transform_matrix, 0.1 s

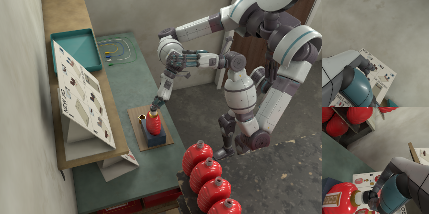R 734 -21 1069, 43 -25 -87, 57 82 5, 6, tips 22 38 153, 24 74 155, 9 56 79. L 633 24 1384, 61 -78 -14, -77 -54 -35, 119, tips 21 14 152, 30 -130 154, 6 -130 154. Base. Camera 1239 911 2188, -34 -59 -73, -88 48 3
right matrix: -0.695 0.575 0.432 0.734 0.522 0.816 -0.247 -0.021 -0.495 0.054 -0.867 1.069; gripper: 0.006; thumb: 0.022 0.038 0.153; index: 0.024 0.074 0.155; middle: 0.009 0.056 0.079
left matrix: -0.192 -0.766 0.614 0.633 -0.322 -0.541 -0.777 0.024 0.927 -0.347 -0.143 1.384; gripper: 0.119; thumb: 0.021 0.014 0.152; index: 0.030 -0.130 0.154; middle: 0.006 -0.130 0.154
base: 0.000 0.000 0.000

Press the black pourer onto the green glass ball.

right matrix: -0.695 0.575 0.432 0.734 0.522 0.817 -0.247 -0.021 -0.495 0.054 -0.867 1.059; gripper: 0.000; thumb: 0.023 0.047 0.151; index: 0.024 0.067 0.152
left matrix: -0.193 -0.766 0.614 0.633 -0.322 -0.541 -0.777 0.024 0.927 -0.347 -0.142 1.384
